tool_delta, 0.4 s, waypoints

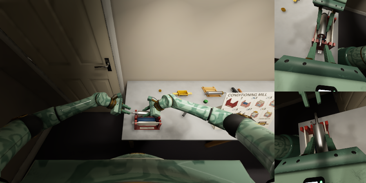R 52 608 306, -65 76 0, 0 0 100, 34. L -59 573 307, 75 66 0, 0 0 -100, 25. Base. Head 0 50. Camera 733, 0 77 64, 100 0 0

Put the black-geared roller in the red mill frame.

R496500503500510500466 L497503520 B500500500 E500500
